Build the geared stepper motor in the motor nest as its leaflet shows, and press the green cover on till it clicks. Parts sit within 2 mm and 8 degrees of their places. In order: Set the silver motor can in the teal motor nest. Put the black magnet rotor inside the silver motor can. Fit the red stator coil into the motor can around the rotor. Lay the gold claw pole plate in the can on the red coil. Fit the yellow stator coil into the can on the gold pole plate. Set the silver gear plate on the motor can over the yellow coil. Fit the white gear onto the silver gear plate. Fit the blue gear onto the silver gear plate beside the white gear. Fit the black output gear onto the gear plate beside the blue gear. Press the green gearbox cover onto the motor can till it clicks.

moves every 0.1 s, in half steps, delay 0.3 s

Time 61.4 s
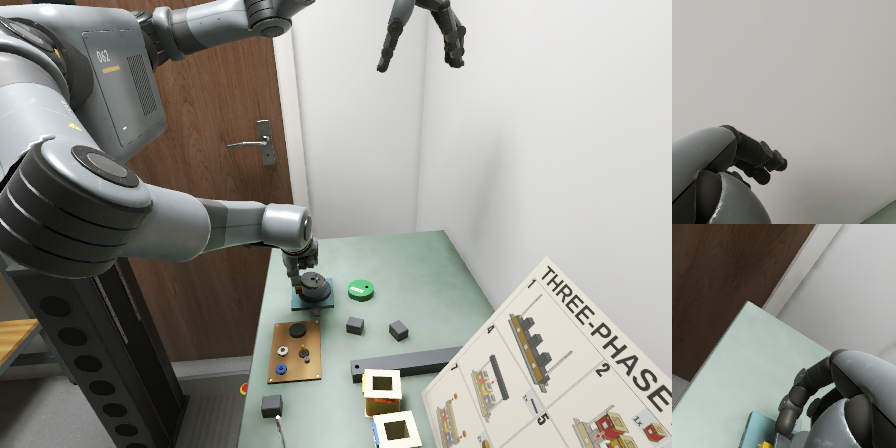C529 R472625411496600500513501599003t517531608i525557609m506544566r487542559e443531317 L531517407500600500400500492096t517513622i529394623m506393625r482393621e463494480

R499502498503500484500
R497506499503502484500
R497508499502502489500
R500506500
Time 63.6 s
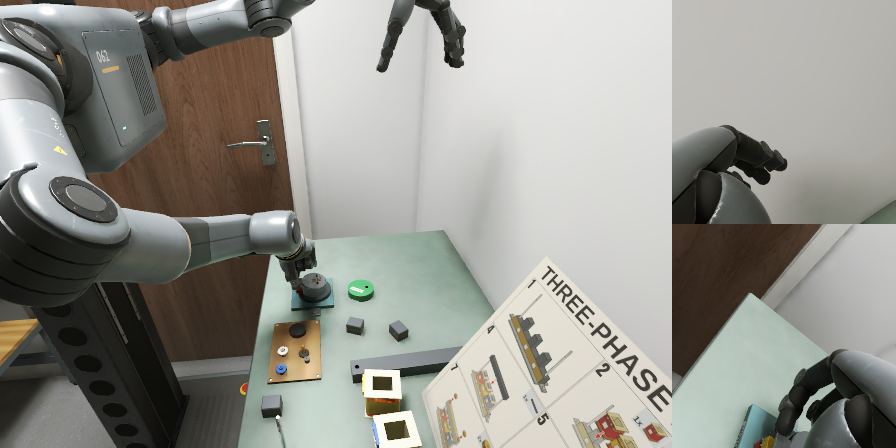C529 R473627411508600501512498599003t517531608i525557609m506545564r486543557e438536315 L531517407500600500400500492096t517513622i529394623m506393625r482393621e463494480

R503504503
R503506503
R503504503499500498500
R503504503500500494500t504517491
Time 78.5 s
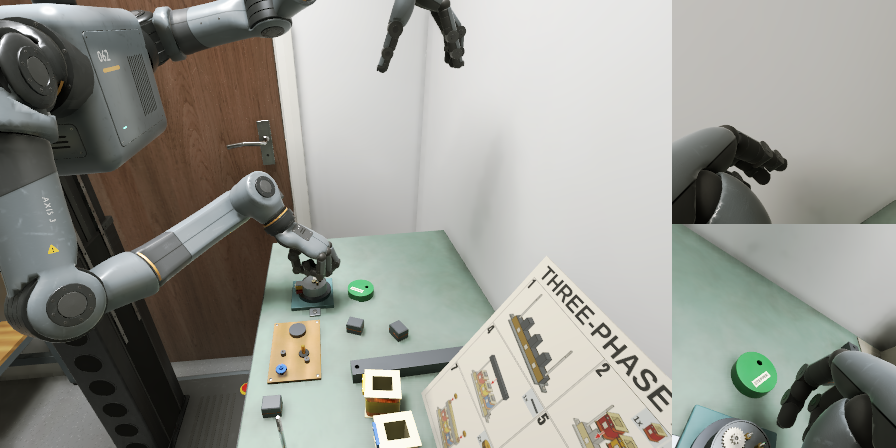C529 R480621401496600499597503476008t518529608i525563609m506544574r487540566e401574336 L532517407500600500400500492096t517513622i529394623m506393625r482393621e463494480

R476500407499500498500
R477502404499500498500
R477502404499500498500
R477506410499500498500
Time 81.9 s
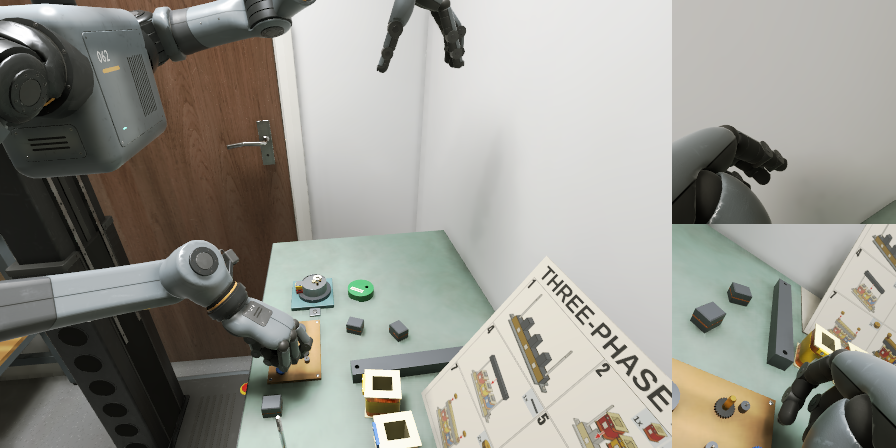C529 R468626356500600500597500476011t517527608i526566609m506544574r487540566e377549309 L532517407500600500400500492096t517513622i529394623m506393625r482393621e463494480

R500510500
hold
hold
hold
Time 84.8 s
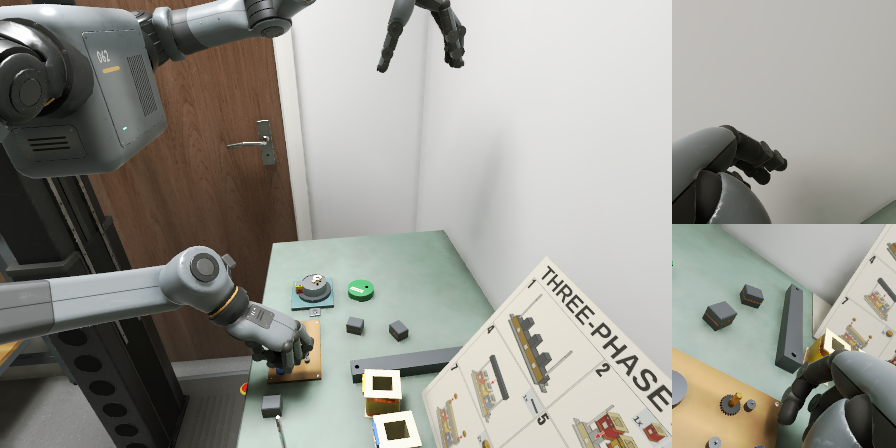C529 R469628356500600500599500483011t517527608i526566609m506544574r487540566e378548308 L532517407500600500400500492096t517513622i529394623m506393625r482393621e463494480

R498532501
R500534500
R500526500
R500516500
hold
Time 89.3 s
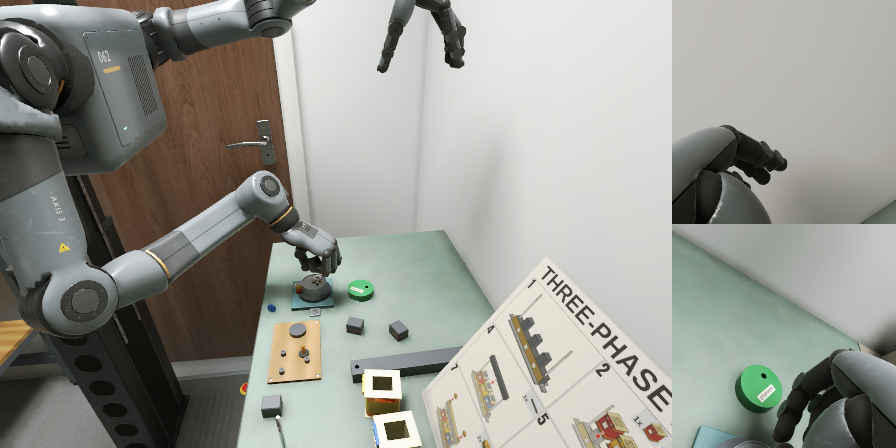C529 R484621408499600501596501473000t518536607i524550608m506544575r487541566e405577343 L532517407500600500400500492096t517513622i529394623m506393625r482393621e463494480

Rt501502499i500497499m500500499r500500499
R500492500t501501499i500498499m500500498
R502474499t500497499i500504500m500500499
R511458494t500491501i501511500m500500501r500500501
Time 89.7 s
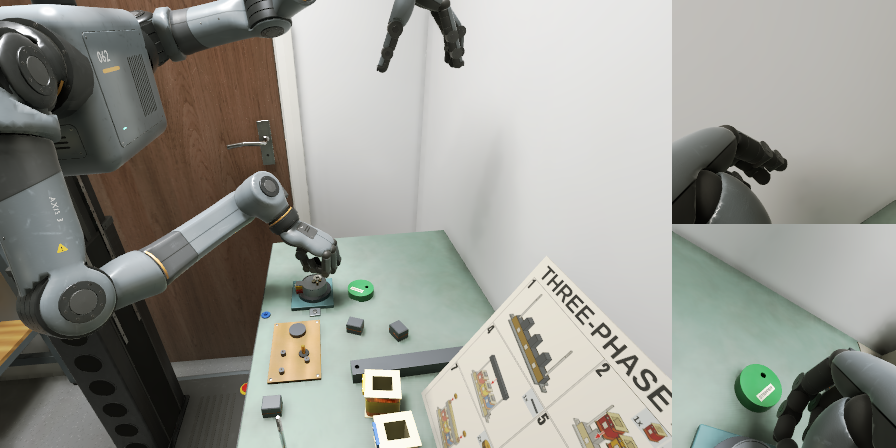C529 R484621408499600501596501473000t517539608i524551609m506544575r487541566e405577343 L532517407500600500400500492096t517513622i529394623m506393625r482393621e463494480

R531450485500498500500t500489500i501514500
R552448478497496499500t500491500
R566448471497496499500
R571450467499496498500i500502500e549484489
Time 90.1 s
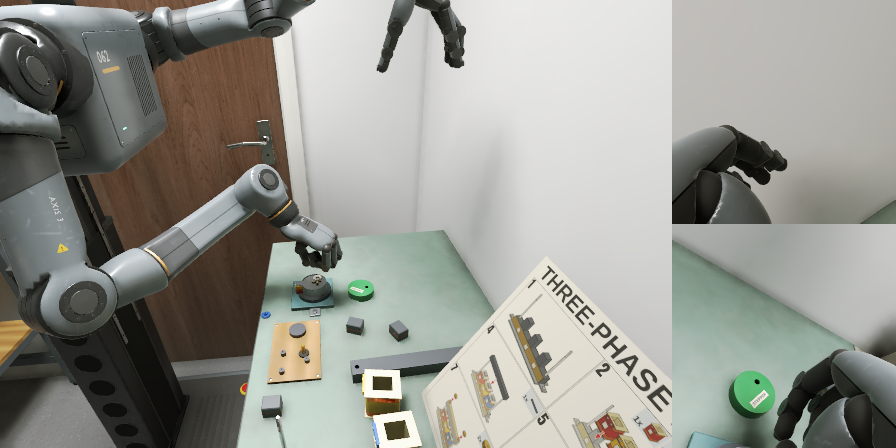C529 R486615407499600501596501474000t517534608i525558609m506544574r487541566e407576343 L531517407500600500400500492096t517513622i529394623m506393625r482393621e463494480

R571452467499496498500e549480489
R564456471
R549464477500498500500
R533478484
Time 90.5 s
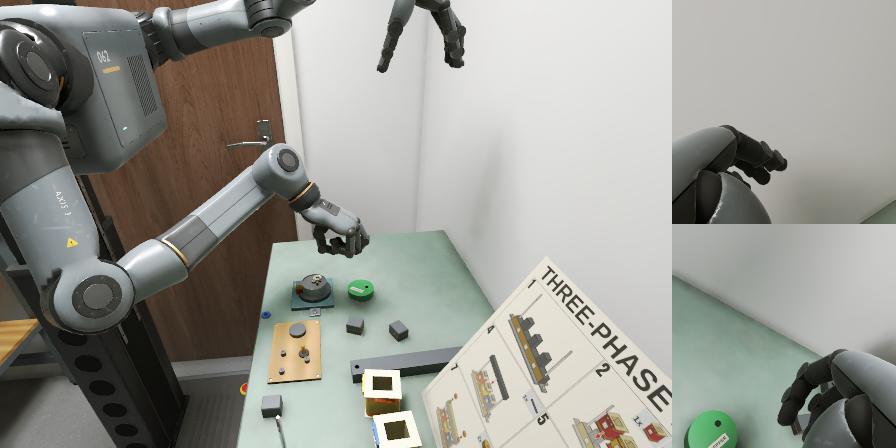C529 R500604401500600500597500477011t517527608i526565609m506544575r487541567e418573341 L532517407500600500400500492096t517513622i529394623m506393625r482393621e463494480

R514488493
R504496499499500498500
hold
hold
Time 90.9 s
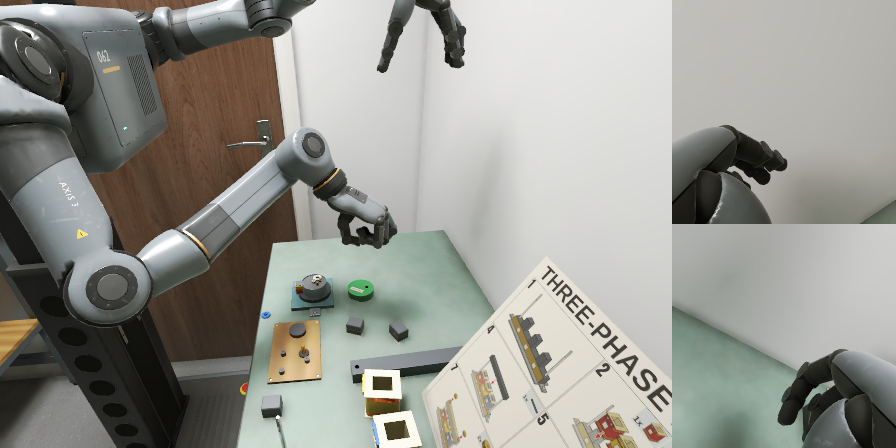C529 R510597396499600501598501478011t517527608i526566609m506544575r487541567e423571341 L532517407500600500400500492096t517513622i529394623m506393625r482393621e463494480

R475512500
R449524499
R425532497500502500500
R410536497e431508473
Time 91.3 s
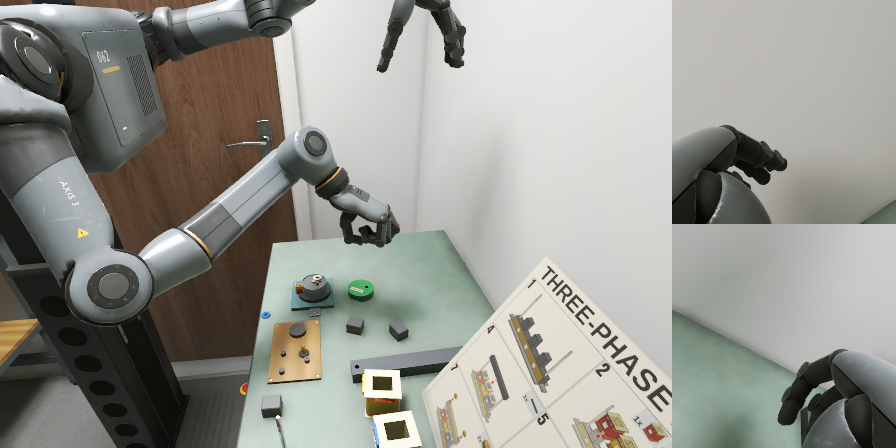C529 R508598396500600500598500478011t517527608i526566609m506544575r487541567e421571340 L532517407500600500400500492096t517513622i529394623m506393625r482393621e463494480

R406540497e426502471
R406542497501502502500e423500474
R406542497e424496476
R406542497500502500500e424490476
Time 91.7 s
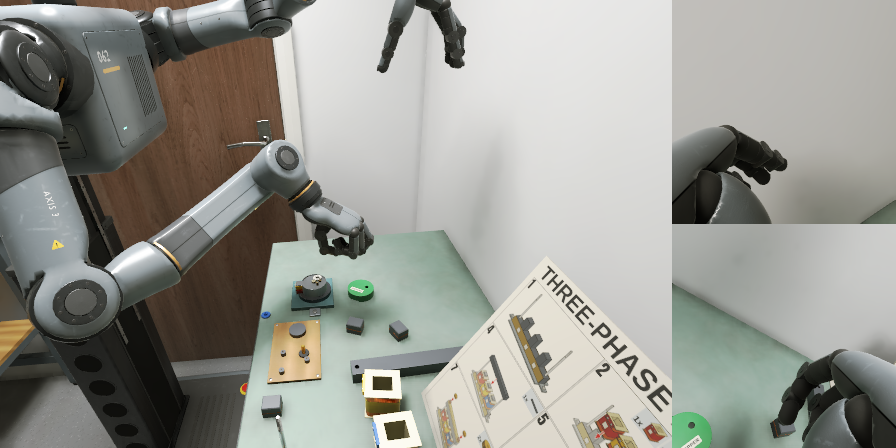C529 R493604396501600500597499477011t517527608i526566609m506544575r487541567e406573335 L531517407500600500400500492096t517513622i529394623m506393625r482393621e463494480

R408544496500502500500e429486478
R410550497e432484481
R418558497e440484485
R432564498500502500500e454484490
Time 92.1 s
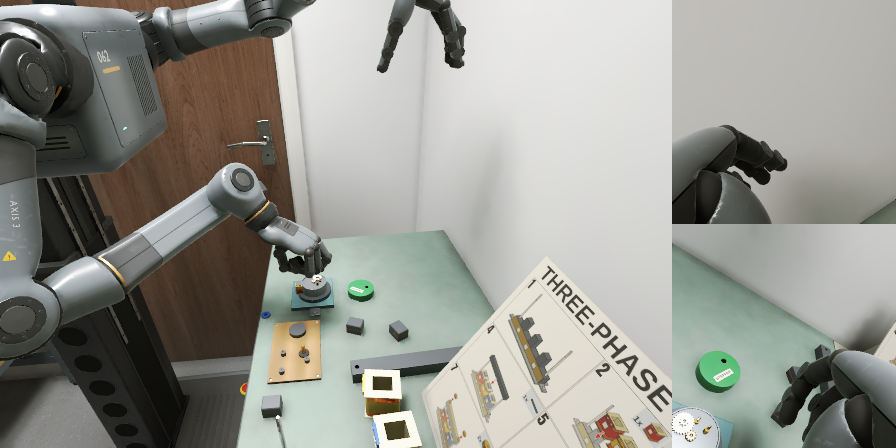C529 R469615395501600500597499476011t517527608i526566609m506544575r487541567e389571330 L532517407500600500400500492096t517513622i529394623m506393625r482393621e463494480

R458560500
R483550500
R496528499501500502500
hold
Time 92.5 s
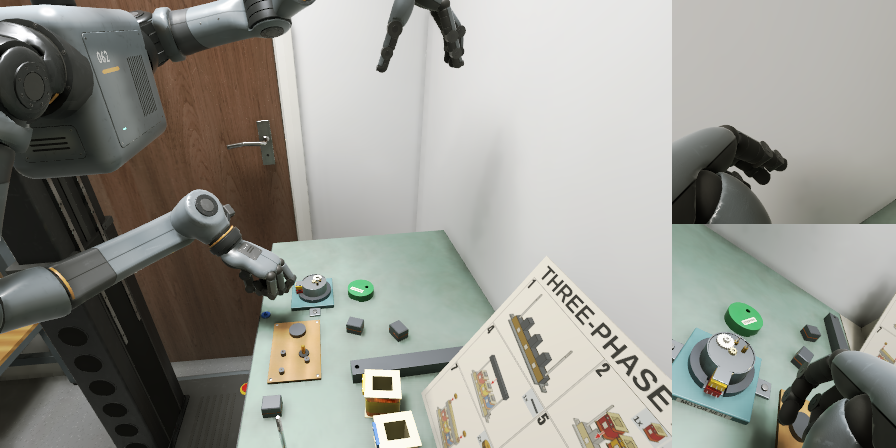C529 R455626395501600500597499475011t517527608i526566609m506544575r487541567e379568328 L531517407500600500400500492096t517513622i529394623m506393625r482393621e463494480

R500500500
hold
R500502500
R501514497500502500500
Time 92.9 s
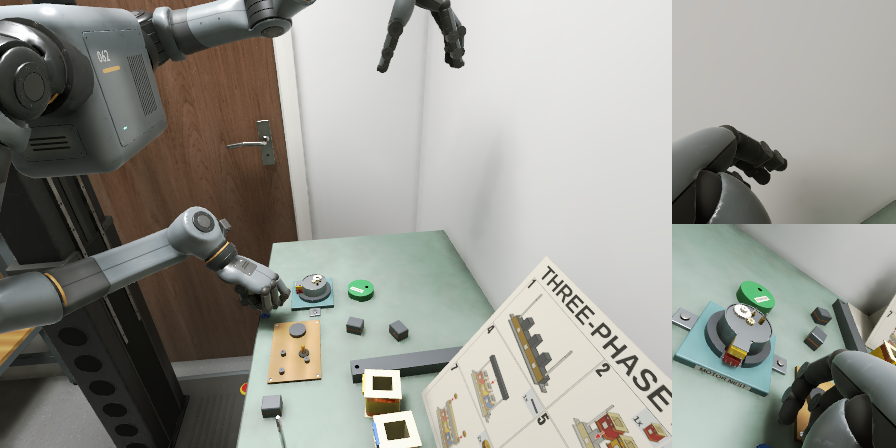C529 R454632395500600500597500475011t517527608i526566609m506544575r487541567e379568328 L532517407500600500400500492096t517513622i529394623m506393625r482393621e463494480

R501528497500504500500
R499532498
R500526500
R500514500
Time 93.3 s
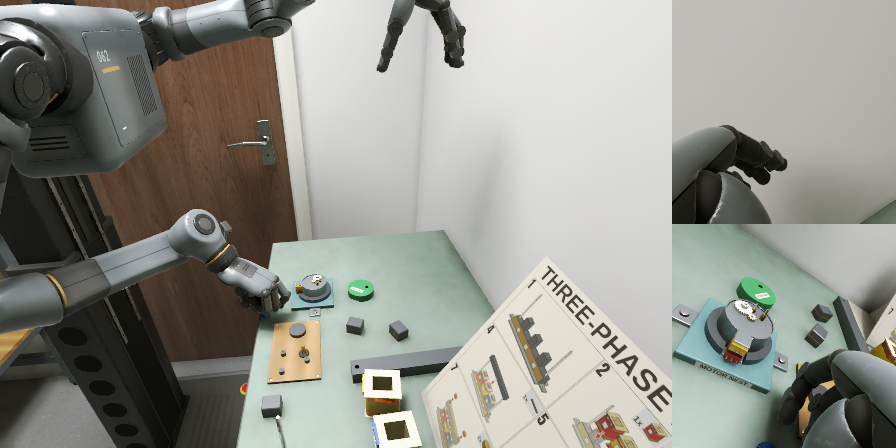C529 R454636394500600500596500473011t517527608i526566609m506544575r487541567e379569329 L532517407500600500400500492096t517513622i529394623m506393625r482393621e463494480

hold
hold
hold
Rt500505500i499495500
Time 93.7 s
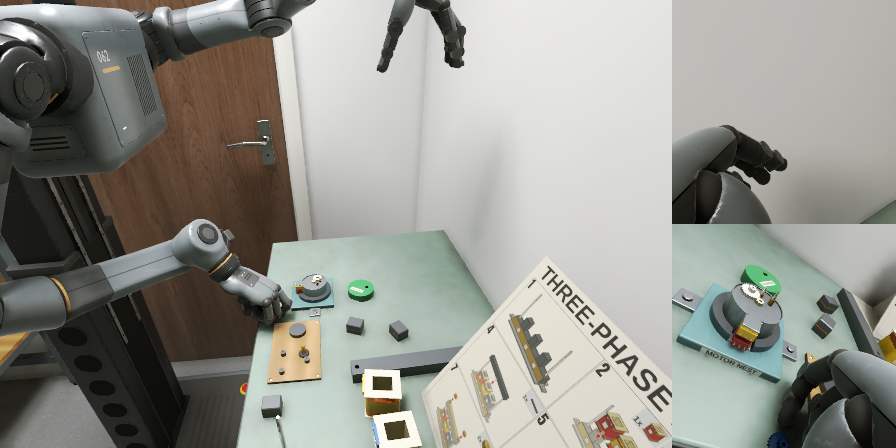C529 R454638394500600500596500473011t517527608i526566609m506544575r487541567e379569330 L532517407500600500400500492096t517513622i529394623m506393625r482393621e463494480

hold
Ri499495500
Ri499495500
Ri499495500
Rt500497499i500499499
Rt501501498i500498498m500500498r500500499
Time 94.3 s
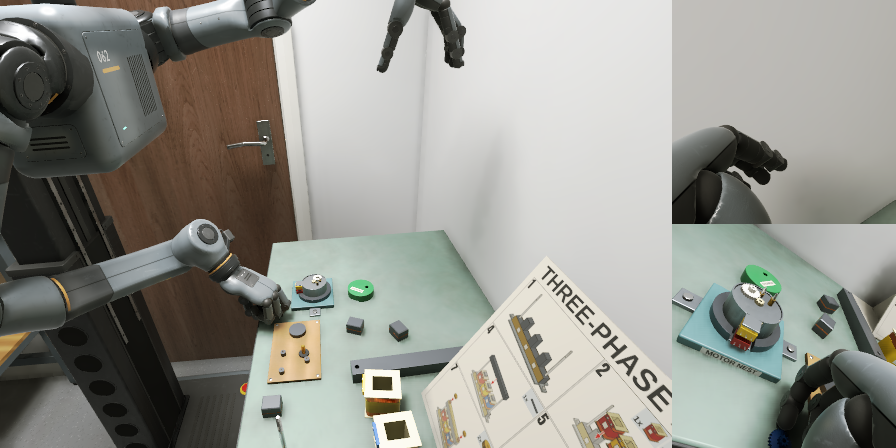C529 R454638394500600500596500473004t517532608i525560609m506544575r487541567e379569330 L532517407500600500400500492096t517513622i529394623m506393625r482393621e463494480

Rt501502498m500500497r500500497
R500490500t501504499i500496499
R501472502m500500497r500500497
R513458508m500500497r500500497e512502498
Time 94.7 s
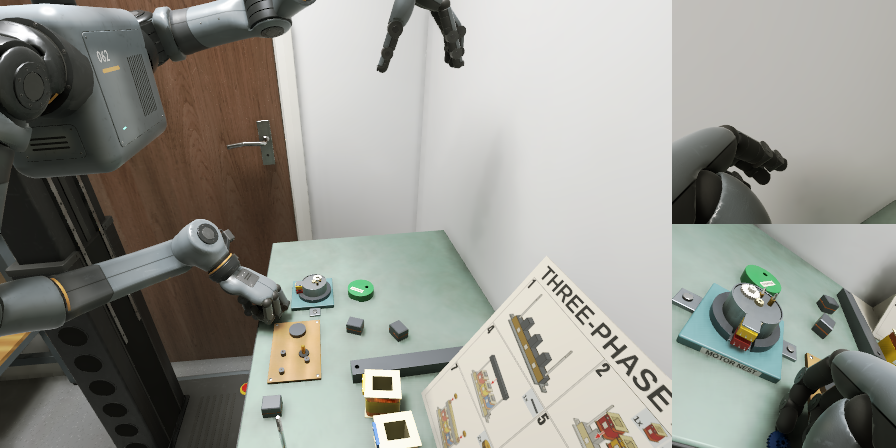C529 R454638394500600500596500473005t517530607i525558608m506544574r487541566e379569330 L532517407500600500400500492096t517513622i529394623m506393625r482393621e463494480

R533450516t500504499m500500497r500500497
R554452528i500496498m500500497r500500497
R569460535498500501500m500500497r500500497
R574466538
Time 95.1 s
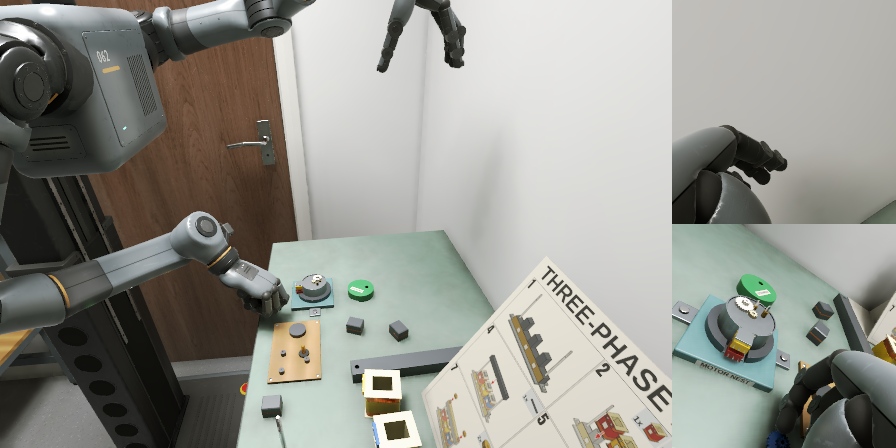C529 R457630396500600500596500473004t517530607i525558609m506544570r487541562e381570330 L531517407500600500400500492096t517513622i529394623m506393625r482393621e463494480

R576468541m500500497r500501498e568522544
R570474537e566516538
R562482531
R544498523
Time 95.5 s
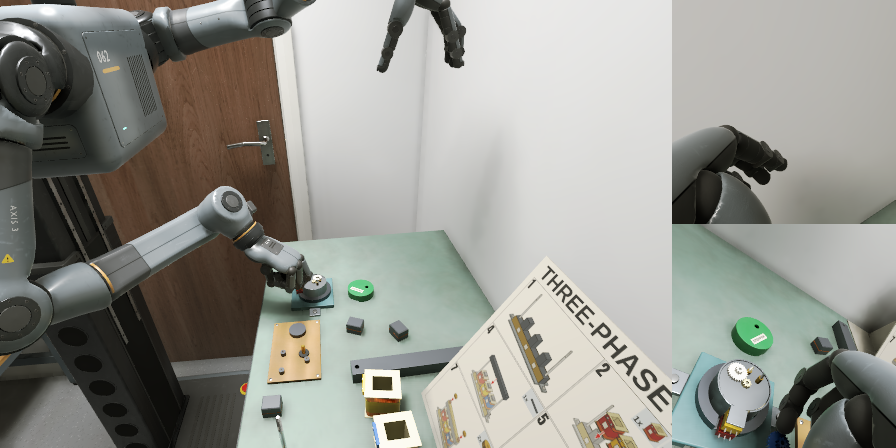C529 R473622404500600500596500473004t517530608i525558609m506544566r487541558e394576340 L532517407500600500400500492096t517513622i529394623m506393625r482393621e463494480

R524512513501498497500
R508516506
R502510499
hold
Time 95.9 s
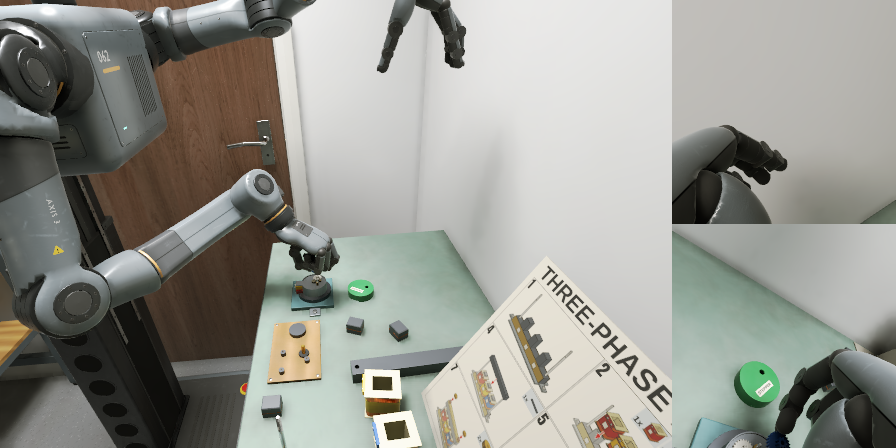C529 R483621409499600500596500473004t517530608i525558609m506544565r487542558e403578346 L532517407500600500400500492096t517513622i529394623m506393625r482393621e463494480

hold
hold
R498502501
R497506499499500503500
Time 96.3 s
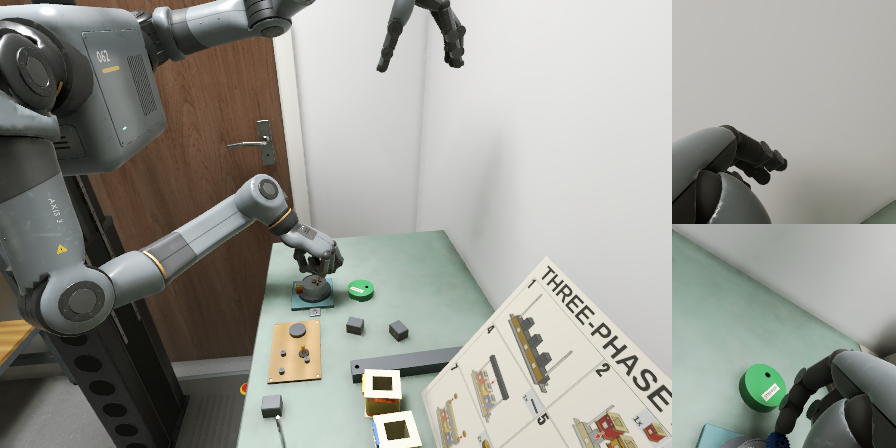C529 R484623409500600500597500474004t517530608i525558609m506544565r487542558e403578345 L531517407500600500400500492096t517513622i529394623m506393625r482393621e463494480

R497510499
R500510500501500502500
R500512500
R500512500
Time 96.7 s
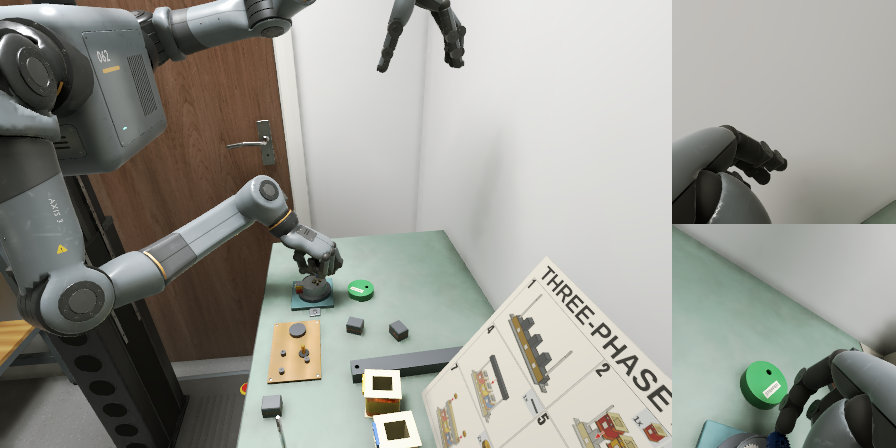C529 R484624409499600499597501474004t517530608i525558609m506544565r487542558e403578346 L531517407500600500400500492096t517513622i529394623m506393625r482393621e463494480

R498510501
R498510501
R500508500
hold
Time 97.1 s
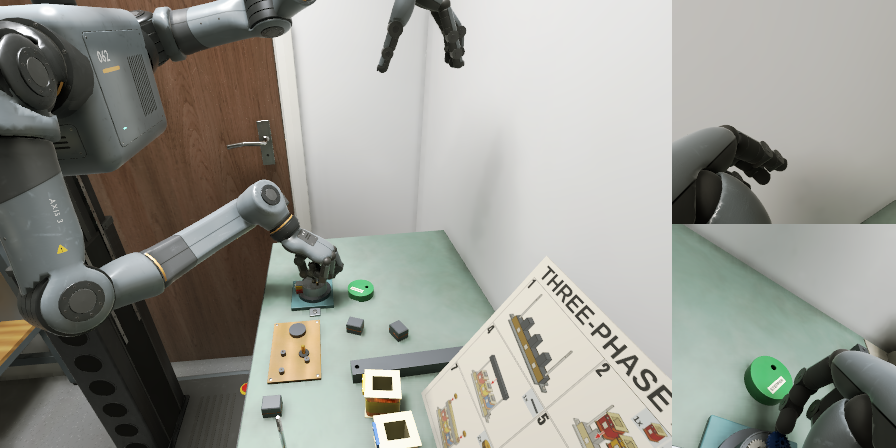C529 R484627409499600500597501474004t517530608i525558609m506544565r487542558e403578346 L532517407500600500400500492096t517513622i529394623m506393625r482393621e463494480

hold
hold
Rt500502499i500498499
Rt500499500i500501500
hold
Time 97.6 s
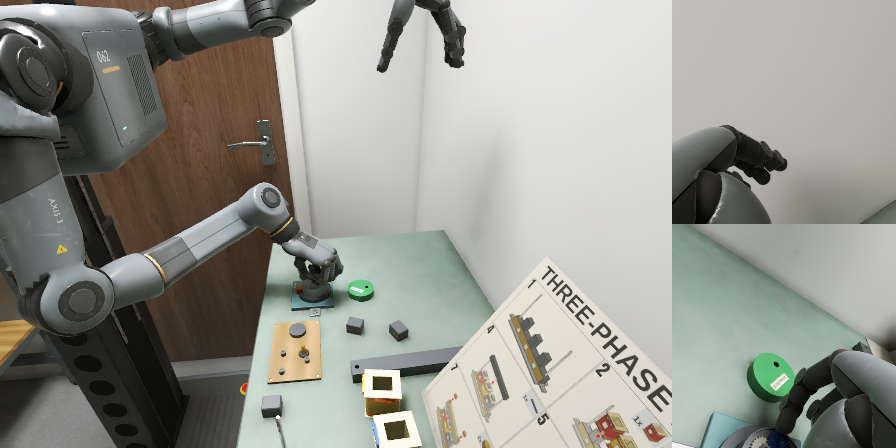C529 R484628409499600500597501474004t517530608i525558609m506544565r487542558e402578346 L532517407500600500400500492096t517513622i529394623m506393625r482393621e463494480

Rt500498500i500502500
Rt500497500i500505500m500500503r500499503
Rt500499500m500500506r500499505
Rt500501500m500500506r500499506
Rm500500506r500500505
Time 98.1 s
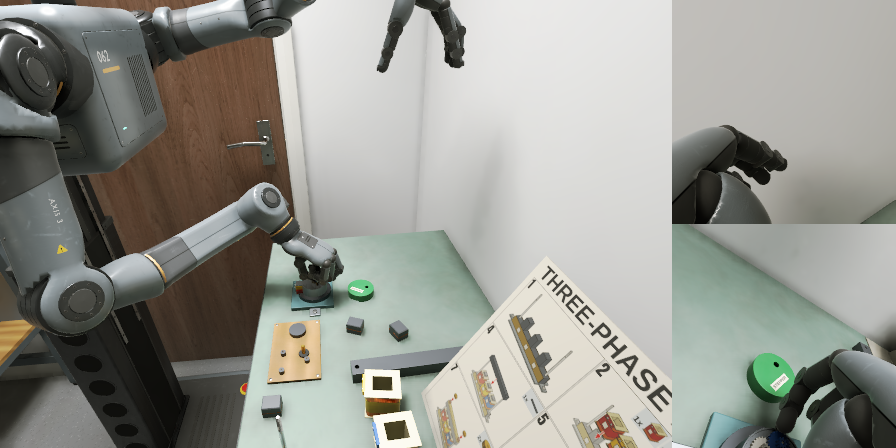C529 R484628409499600500597501474006t517529608i525559609m506544565r487542558e402578346 L532517407500600500400500492096t517513622i529394623m506393625r482393621e463494480

R498500501m500500504r500500504
R496500501m500500503
R498488501
R501468497m500500501
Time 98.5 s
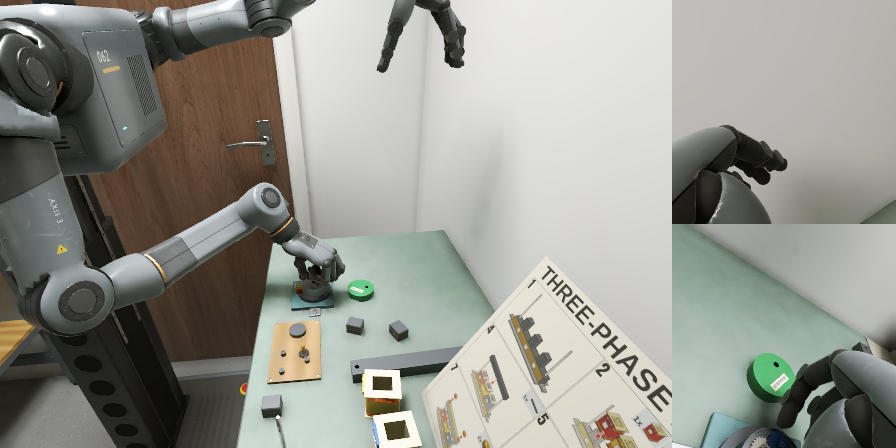C529 R483628409499600500597501474008t517529608i525563609m506544573r487541565e402578346 L532517407500600500400500492096t517513622i529394623m506393625r482393621e463494480

R500464483500492500500
R496472463500482500500e495482449
R493484443500476500500e485470425
R491494425500470500500e474458412
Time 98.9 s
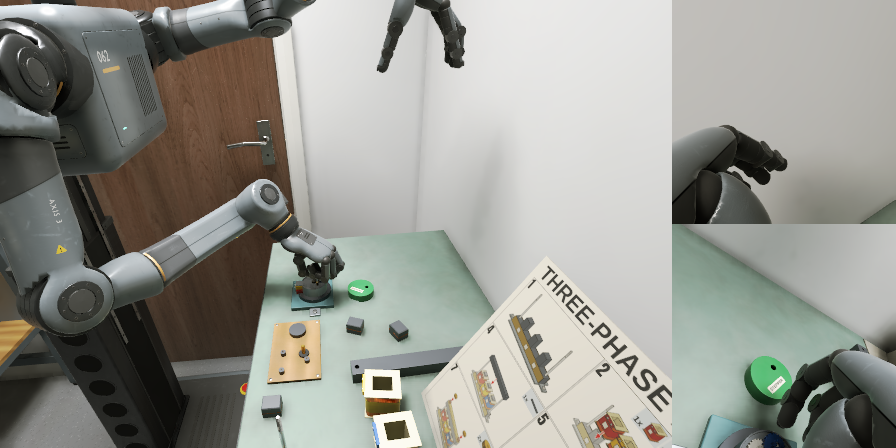C529 R483623409499600500597501475008t517529608i525563609m506544575r487541566e402577344 L532517407500600500400500492096t517513622i529394623m506393625r482393621e463494480

R488500415500466500500e469444405
R487502414499466498500e472432406
R488504415499466498500
R488506417500466500500
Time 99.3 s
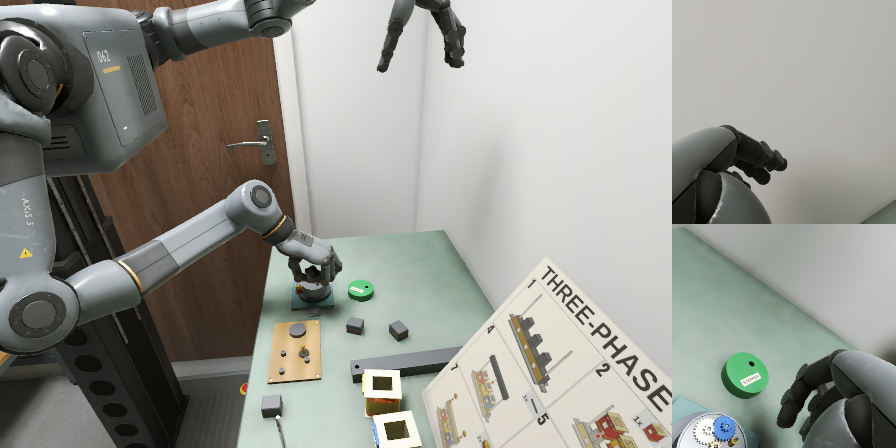C529 R481621393499600500600501498008t517529608i525563609m506544575r487541566e397568326 L532517407500600500400500492096t517513622i529394623m506393625r482393621e463494480

R489514419500468500500
R491526427500468500500
R494536447500474500500
R497538473500484500500
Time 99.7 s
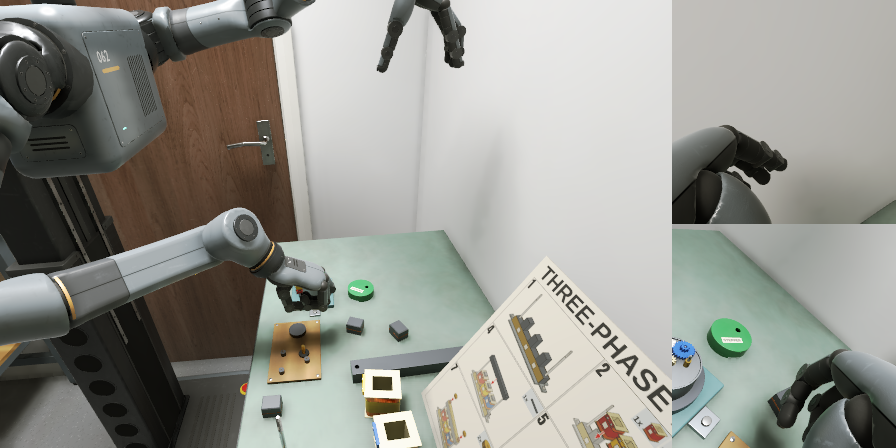C529 R479621376500600499598500521008t517529608i525563609m506544575r487541566e392551308 L531517407500600500400500492096t517513622i529394623m506393625r482393621e463494480

R497528492
R500512500500498500500
hold
hold
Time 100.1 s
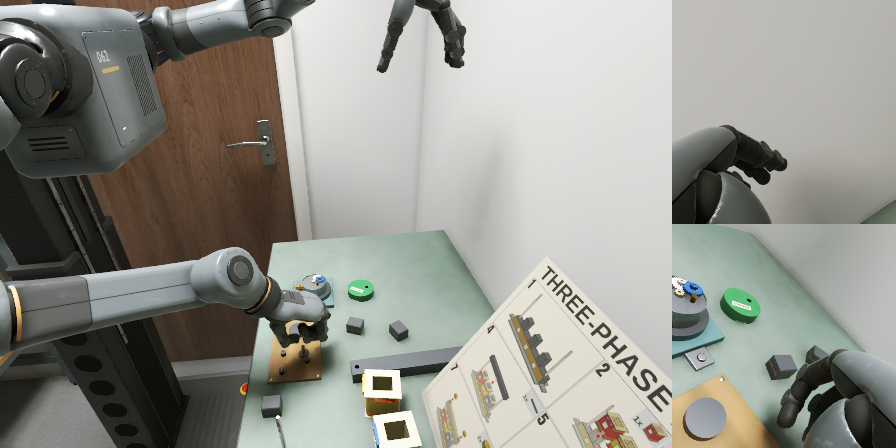C529 R478629366500600499593500537008t517529608i525563609m506544575r487541566e392546305 L532517407500600500400500492096t517513622i529394623m506393625r482393621e463494480

R498502501t500499500i500501500
R500516500501502502500t500498500i500503500
R499530498501504504500
R500532500
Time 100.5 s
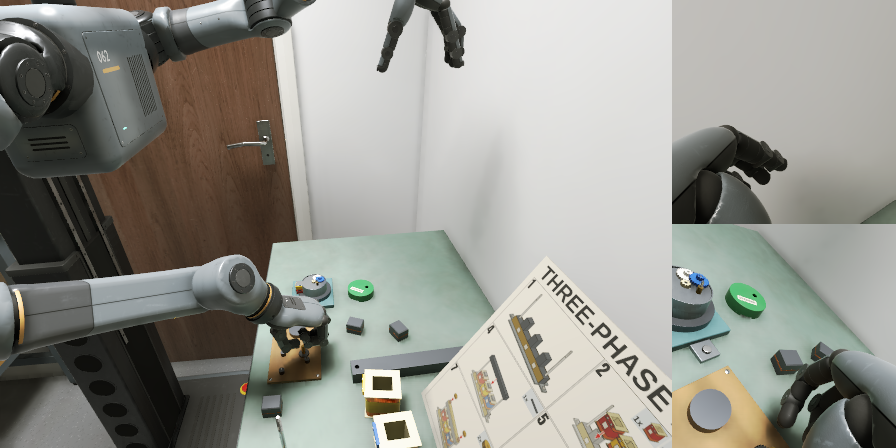C529 R478630366500600499593500537008t517529608i525564609m506544575r487541566e392546305 L532517407500600500400500492096t517513622i529394623m506393625r482393621e463494480

R500526500
R500516500
hold
hold
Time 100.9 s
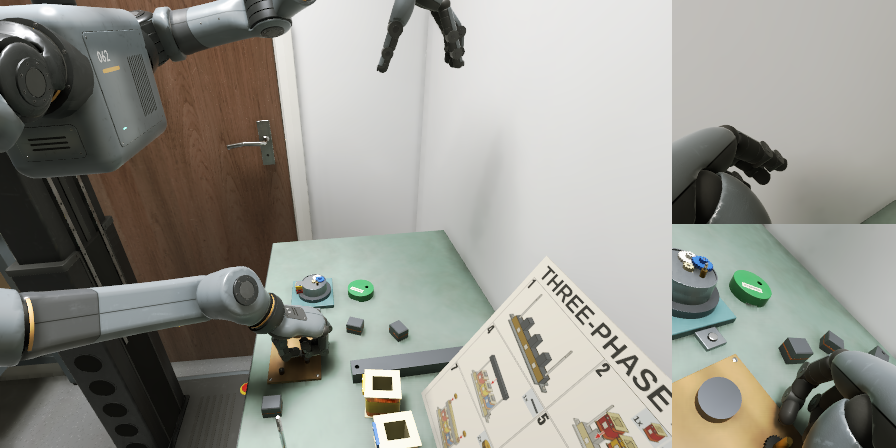C529 R478637366498600500593502536011t517528608i526566609m506544575r487541566e392550307 L532517407500600500400500492096t517513622i529394623m506393625r482393621e463494480

hold
Rt501503500i500497500
Rt500505500i499495500
hold
Ri500495500
Ri499495500
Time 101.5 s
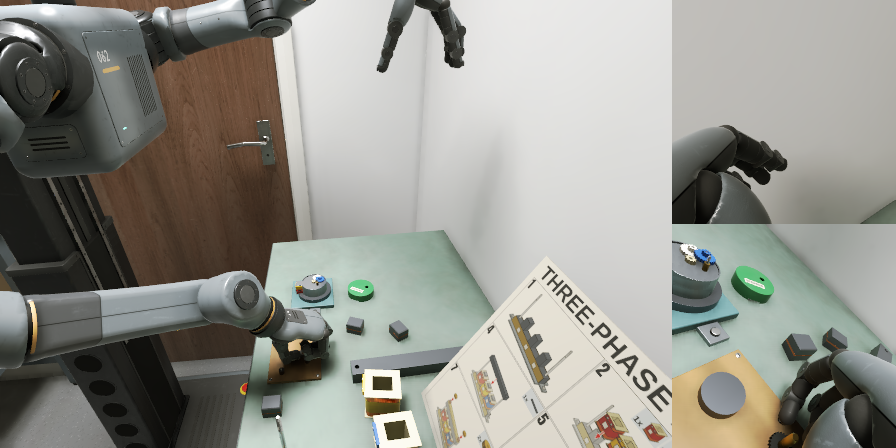C529 R478637366499600500593501536009t517529607i526564609m506544575r487541566e392550308 L532517407500600500400500492096t517513622i529394623m506393625r482393621e463494480

Rt500497500i500499500
Rt501500499i500499499m500500499r500500499
Rt501502498i500499498m500500497r500500497
R501496502t501504499i500496499
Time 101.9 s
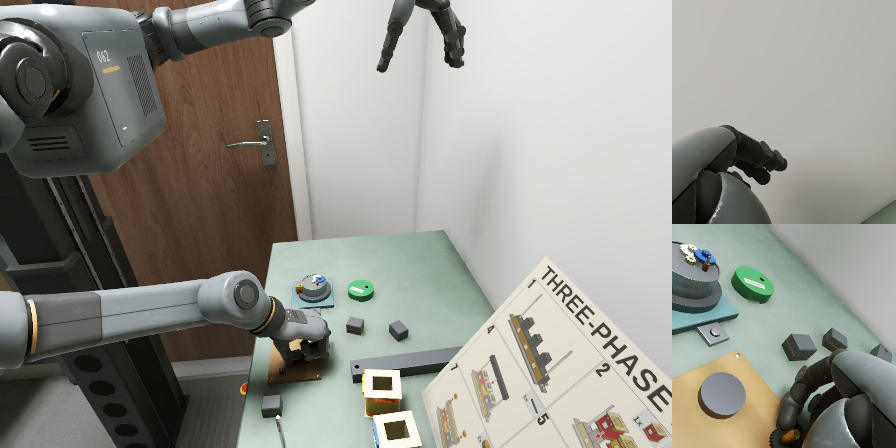C529 R478637366499600500593501536004t517531608i525559609m506544575r487541566e392550308 L531517407500600500400500492096t517513622i529394623m506393625r482393621e463494480

R499478504500504500500m500500497r500500497
R501458510500510500500m500500497r500500497
R504456537500520500500i500496498m500500497e496518512
R506460566500530500500t501504499i500495498m500500497r500500497e499552539
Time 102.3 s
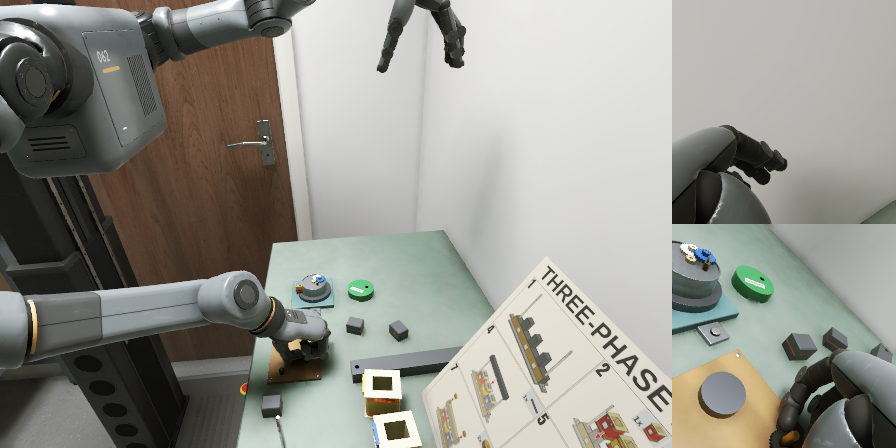C529 R478636367498600500594502535004t517531607i525559609m506544572r487541564e392550307 L532517407500600500400500492096t517513622i529394623m506393625r482393621e463494480

R511464585499534498500m500500497e503574563
R513470591499536498500e512580576
R511472592499538498500m500500497r500501498e520576588
R510474590500538500500e527570595
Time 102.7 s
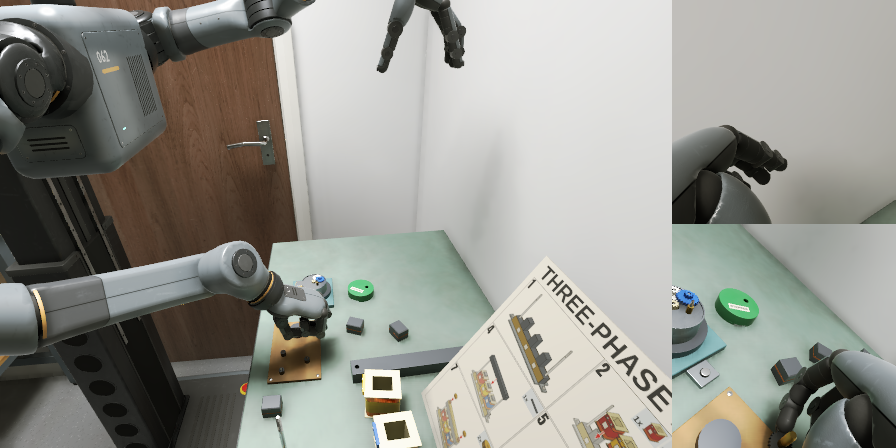C529 R479627376499600500598501518004t517531608i525558609m506544568r487541560e392559315 L531517407500600500400500492096t517513622i529394623m506393625r482393621e463494480

R509478588500536500500e532558597
R508486578498530501500
R506502553498522501500
R503518527500514500500
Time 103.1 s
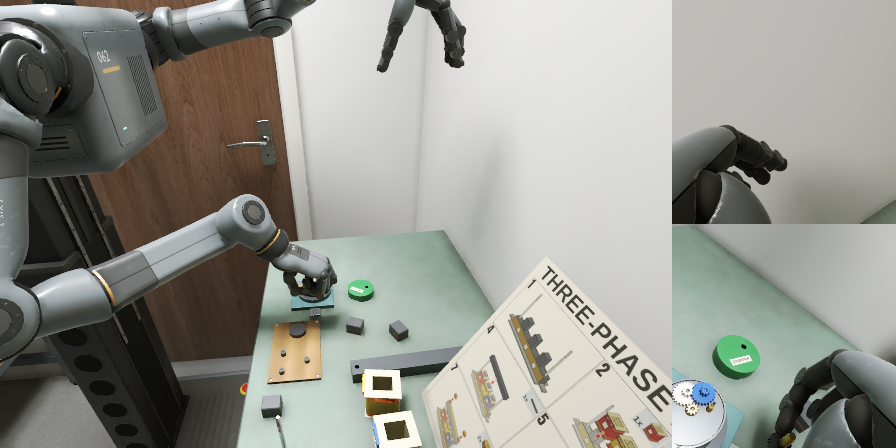C529 R482621399499600501599501486004t517531608i525558609m506544565r487542558e397574335 L532517407500600500400500492096t517513622i529394623m506393625r482393621e463494480

R501516508
hold
hold
hold
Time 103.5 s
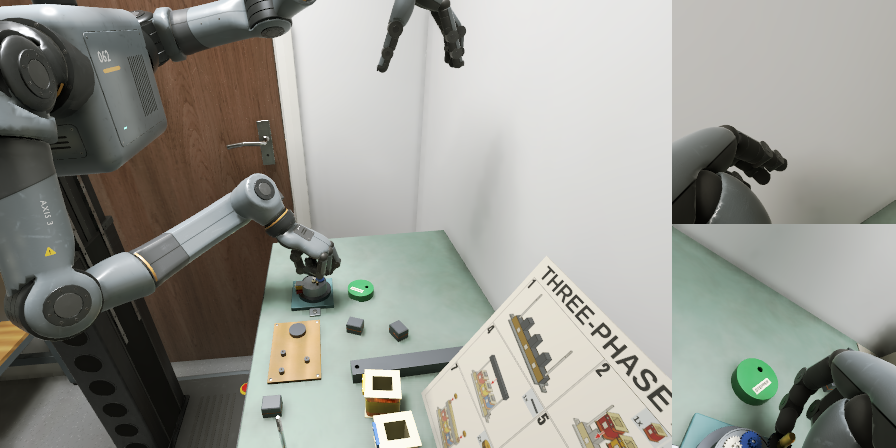C529 R482623407499600500597501475004t517531608i525558609m506544565r487542558e400578345 L532517407500600500400500492096t517513622i529394623m506393625r482393621e463494480

R498502501
R497504499509500501500
R497508497518500502500
R499510496518500502500
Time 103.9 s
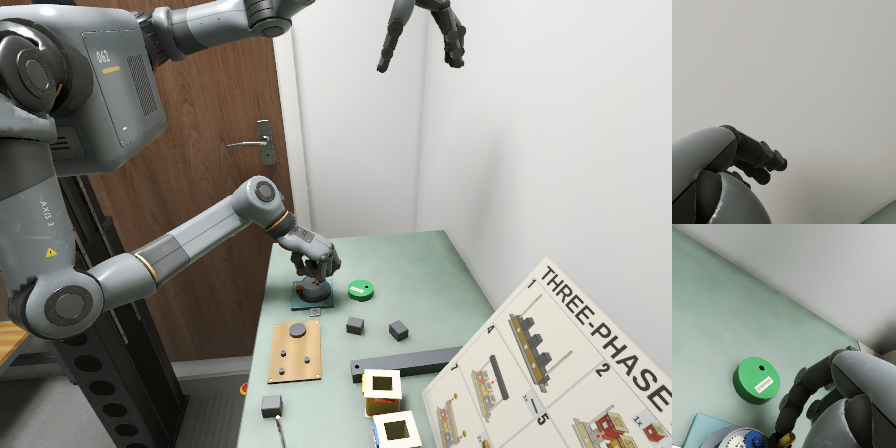C529 R483623407499600500597501475004t517531608i525558609m506544565r487542558e400578344 L532517407500600500400500492096t517513622i529394623m506393625r482393621e463494480

R499510498511500500500
R500512500
R500512500
R498510501
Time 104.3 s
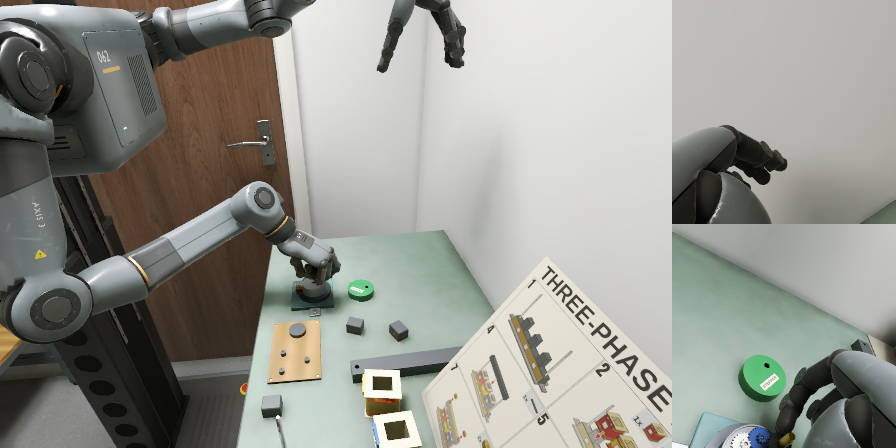C529 R482625406498599511597505475004t517531608i525558609m506544565r487542558e396577342 L531517407500600500400500492096t517513622i529394623m506393625r482393621e463494480

R498506501
hold
hold
hold
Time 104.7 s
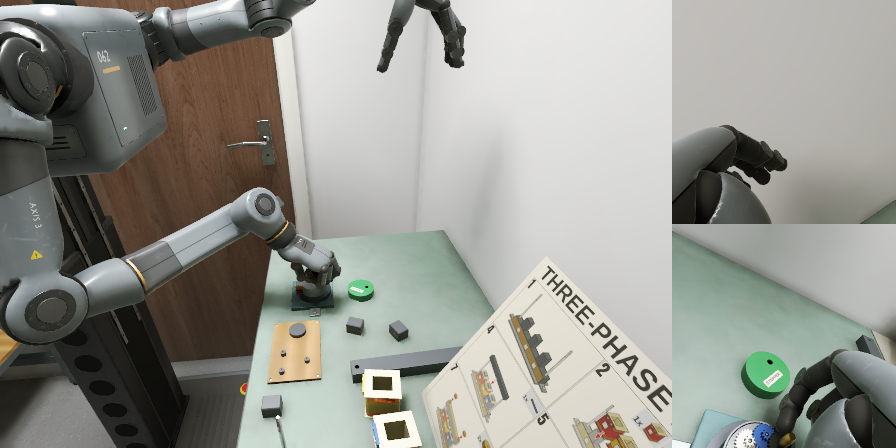C529 R482627406498599511597505475004t517531608i525558609m506544565r487542558e396577342 L532517407500600500400500492096t517513622i529394623m506393625r482393621e463494480

Rt500504499i500497499
Rt500501500i500499500
Rt500499500i500501500
Rt500498500i500502500
Rt500497500i500503500
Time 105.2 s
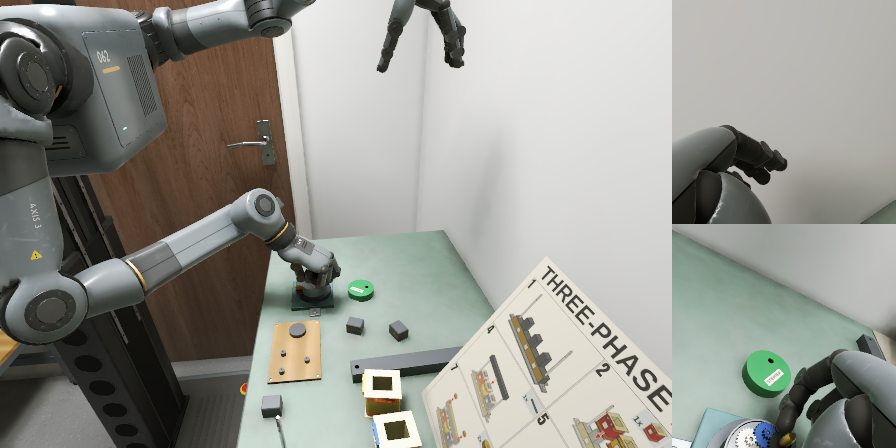C529 R482627407498599511597505475004t517531608i525558609m506544565r487542558e396577342 L532517407500600500400500492096t517513622i529394623m506393625r482393621e463494480

Rt500497500i500505500m500500502r500500502
Rt500499500m500500506r500499505
Rt500501500m500500506r500499505
Rm500500506r500499505
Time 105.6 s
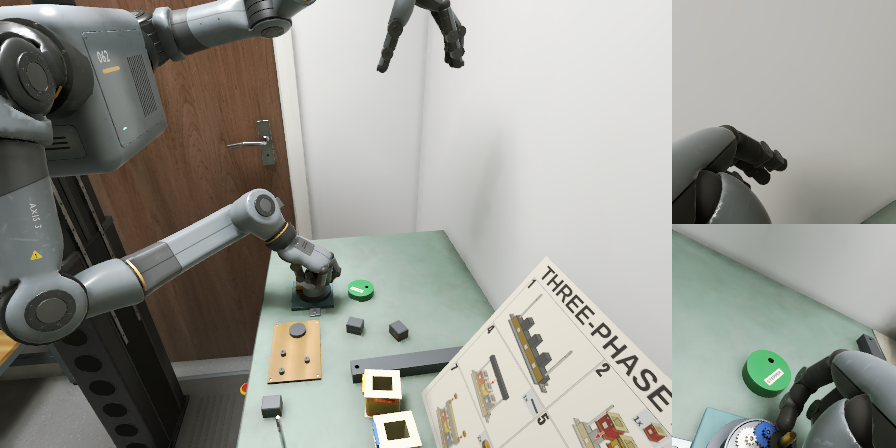C529 R482627406498599511597505475007t517529608i525560609m506544565r487542558e396577342 L532517407500600500400500492096t517513622i529394623m506393625r482393621e463494480

R498500501m500500504r500500504
R498494501m500500503r500500503
R499474498m500500502
R502456495r500500501
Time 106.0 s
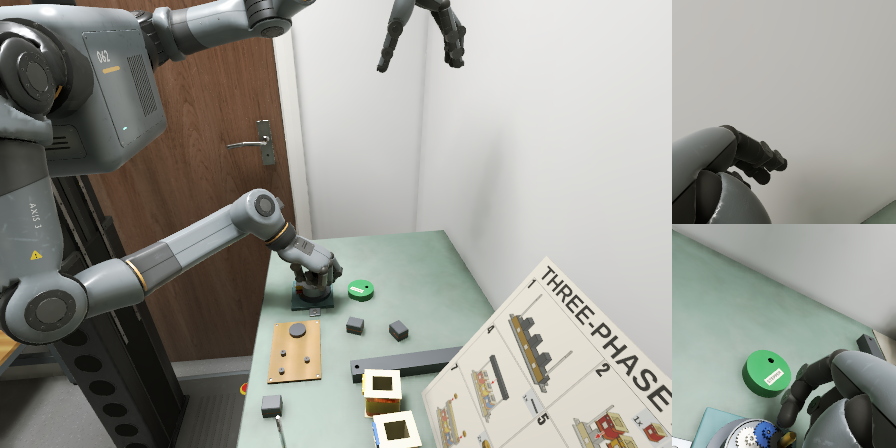C529 R482627407498599511597505475008t517529608i525564609m506544573r487540565e396577342 L532517407500600500400500492096t517513622i529394623m506393625r482393621e463494480

R502454493e510496492
R502460493
R501476497
R500494500
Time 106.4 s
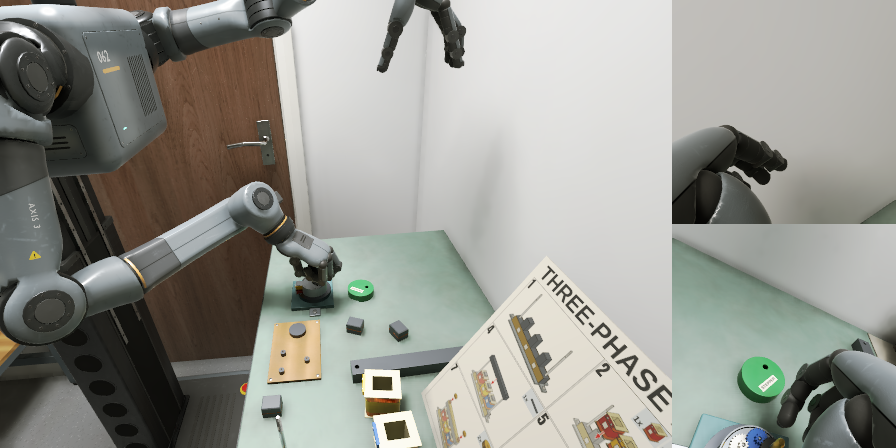C529 R482621406498599511597505475008t517529608i525564609m506544575r487540566e396577341 L532517407500600500400500492096t517513622i529394623m506393625r482393621e463494480

hold
hold
hold
Rt500497504i500505506
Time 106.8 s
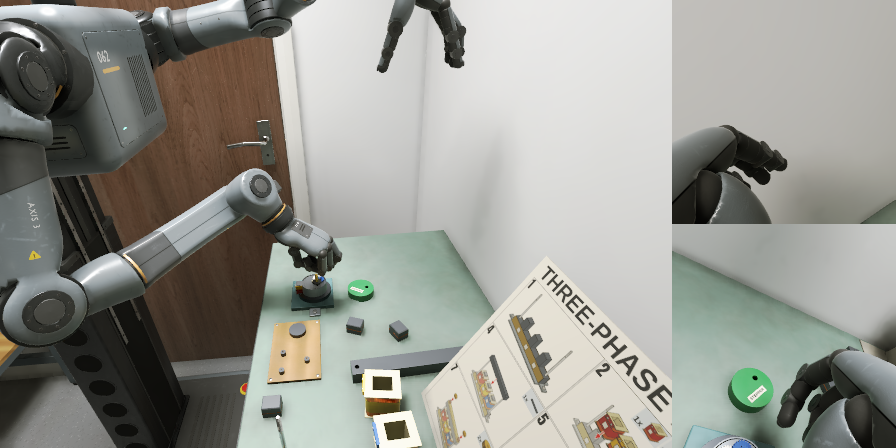C529 R482616405498599511597505475008t517529608i525564609m506544575r487540567e397577341 L532517407500600500400500492096t517513622i529394623m506393625r482393621e463494480

Rt499485513i501518515
Rt500473515i503533514
Rt501467510i503534507
Rt501474502i502520500
Ri501509498
Rt500492498
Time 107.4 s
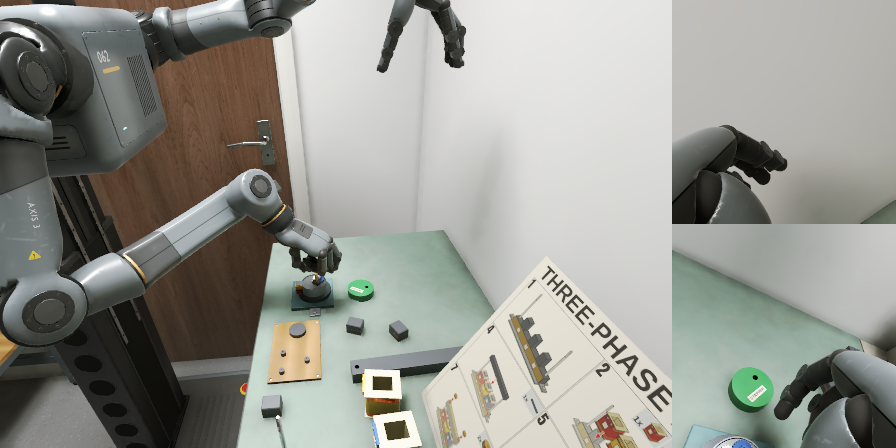C529 R482617405498599511597505475041t516509623i527590625m506544575r487540567e397577341 L532517407500600500400500492096t517513622i529394623m506393625r482393621e463494480

Rt500496499
Ri500501500
hold
hold
